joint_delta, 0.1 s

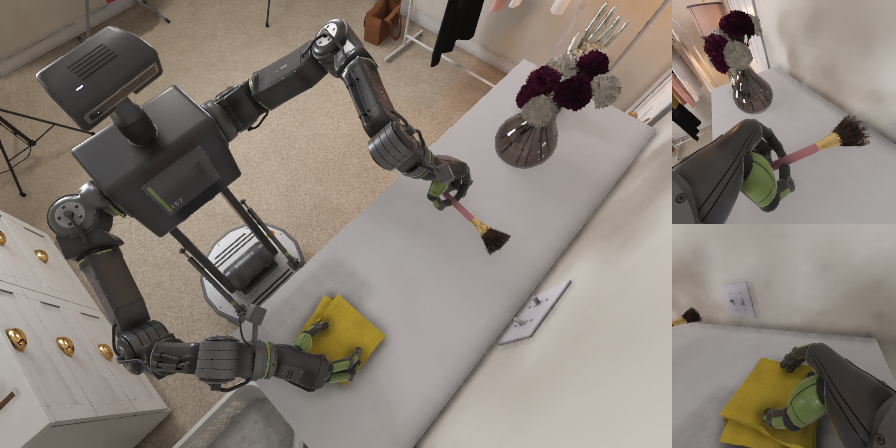R joints 69 16 -34 80 58 -69 49, 629 -1 23, 3 72 -69, 99 9 13, 65, tips 19 8 125, 24 88 125, 7 88 125, -10 40 66, -21 39 59. L joints -46 141 56 79 79 -85 120, 613 360 78, 44 -8 -89, -18 -98 0, 1, tips 17 -35 105, 19 -56 108, 6 -45 63, -10 -43 56, -22 -41 51. Torso joints 433. Camera 699 -44 723, -32 28 -90, 71 70 -3

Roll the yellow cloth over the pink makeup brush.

R502498500497497499500503t492497500i500499500m499500500r500500500l500500500 L500500500499500500500499t502487493i504515490m500500500r500500500l501501501
